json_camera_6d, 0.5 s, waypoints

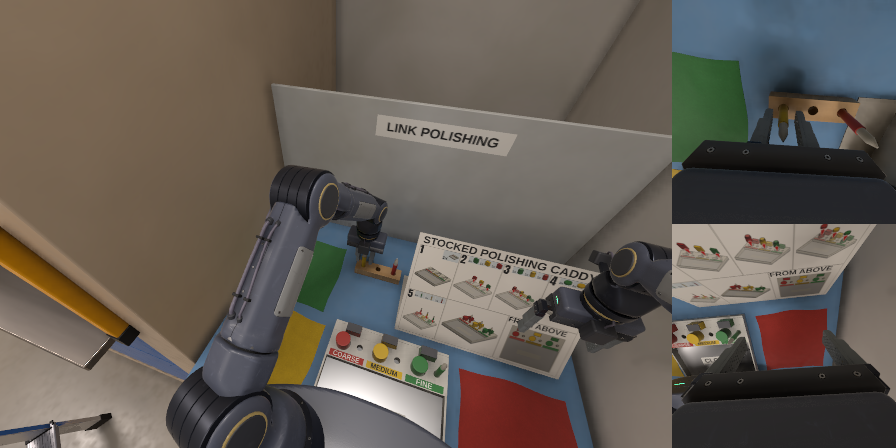R 431 216 530, 0 68 73, 95 24 -22, 110. L 93 112 886, 0 69 73, 95 24 -22, 31. Base. Camera 786, 0 -69 -73
{"right": {"position": [0.431, 0.216, 0.530], "rotation": [0.323, -0.692, 0.646, 0.946, 0.236, -0.220], "gripper": 0.110}, "left": {"position": [0.093, 0.112, 0.886], "rotation": [0.325, -0.687, 0.650, 0.946, 0.235, -0.224], "gripper": 0.031}, "base": [0.000, 0.000, 0.000]}

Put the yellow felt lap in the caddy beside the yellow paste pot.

{"right": {"position": [0.431, 0.216, 0.530], "rotation": [0.323, -0.691, 0.646, 0.946, 0.236, -0.220], "gripper": 0.110}, "left": {"position": [0.092, 0.112, 0.886], "rotation": [0.325, -0.690, 0.647, 0.946, 0.234, -0.226], "gripper": 0.000}, "base": [0.000, 0.000, 0.000]}
